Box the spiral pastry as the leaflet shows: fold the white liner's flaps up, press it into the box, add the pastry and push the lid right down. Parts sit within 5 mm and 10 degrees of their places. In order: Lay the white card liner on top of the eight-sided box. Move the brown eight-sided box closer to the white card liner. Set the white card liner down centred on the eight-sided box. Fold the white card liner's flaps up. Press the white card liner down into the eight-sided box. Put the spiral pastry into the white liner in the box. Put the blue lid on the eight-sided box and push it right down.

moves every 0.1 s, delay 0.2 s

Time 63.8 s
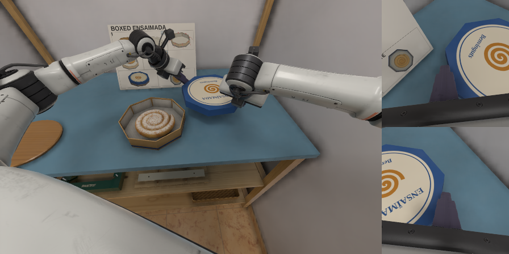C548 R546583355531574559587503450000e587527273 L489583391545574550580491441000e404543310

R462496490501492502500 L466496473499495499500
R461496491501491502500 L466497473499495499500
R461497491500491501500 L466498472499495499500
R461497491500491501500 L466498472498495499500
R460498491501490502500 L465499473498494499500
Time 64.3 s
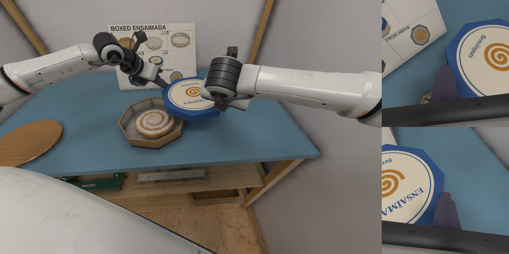C548 R528582349524575562592503461000e581526275 L468581377538574556587491452000e385540295

R460499493501490502500 L466501473499494499500
R460500493501490501500 L466501473499494499500
R459501494500489501500 L466502472499493498500
R460503494500489502500 L466504472499493498500
R461504495501489502500 L469505474499493499500e486488461
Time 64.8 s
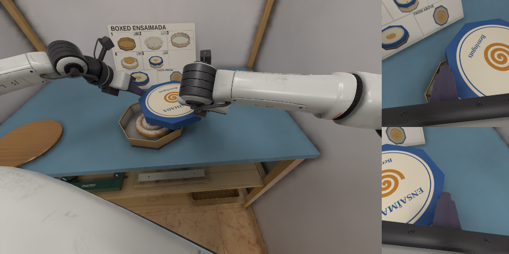C548 R512582346515575565597503475000e573526277 L448582365530574560593491465000e372533274

R463504496501489501500 L471505476499493499500e490490463
R467505497500490501500 L476504479499494499500e493492468
R472504497500492502500 L482504483499495499500
R482502498 L493502490
hold
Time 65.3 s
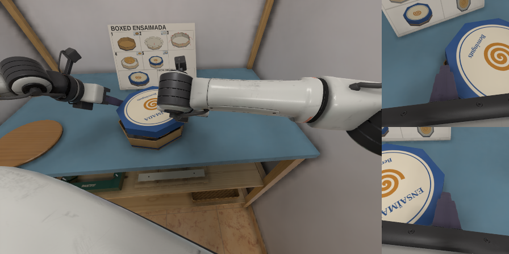C548 R496585344505575566599503489000e565528279 L431584353521574564597491479000e367528255

hold
hold
R494501498501497503500 L507499498500502500500
R495504497501497504500 L508498497500501502500
R496506497501498505500 L509498497500501503500
R495507498501498506500 L508499497500502502500
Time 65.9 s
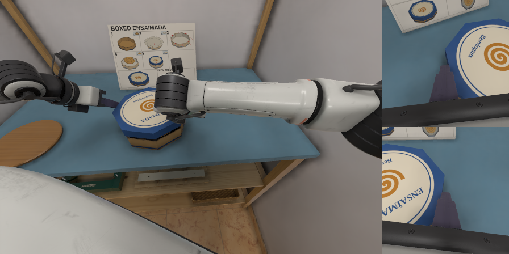C548 R496586343503575566599505490000e567529278 L430584352519575564598493479000e367527254

R494507498501498505500 L507500497500502501500
R494505498 L507502498
R492503499 L505504499
R491502499 L503505499
R491500499500498500500 L503505499500502497500
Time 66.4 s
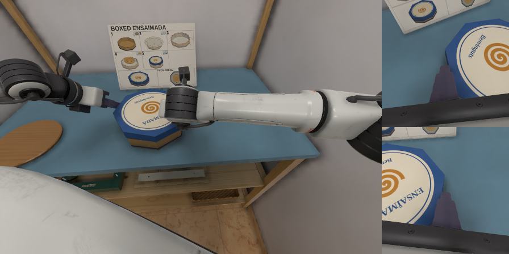C548 R496590343499574567599510490000e569532278 L430585352515575564598498480000e367528256

R491499499500498499500 L503506499500502496500
R491500499500498498500 L504508499499501495500
R492501499500498498500 L505510498499501495500
R493504499500498498500 L505512498499502495500
R494507499500498499500 L506513498
